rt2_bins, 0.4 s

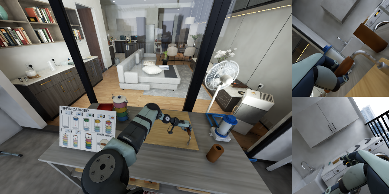R 302 -588 340, 98 20 -7, 21 -97 9, 81, tips 13 -10 103, 18 89 104, 3 90 105, -11 90 102. L 623 274 82, 42 -38 -82, -61 55 -57, 0, tips 14 -34 102, 18 -42 104, 5 -36 102, -9 -35 52. Base. Head 56 34. Camera 103 74 700, 46 69 -56, 83 -56 0

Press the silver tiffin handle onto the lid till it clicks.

0 128 128 128 128 128 128 0 128 128 128 128 128 128 128 128 128 128 128 128 128 128 153 128 128 128 255 127 128 128 128 128 128 128 128 128 128 128 126 128 128 128 128 128
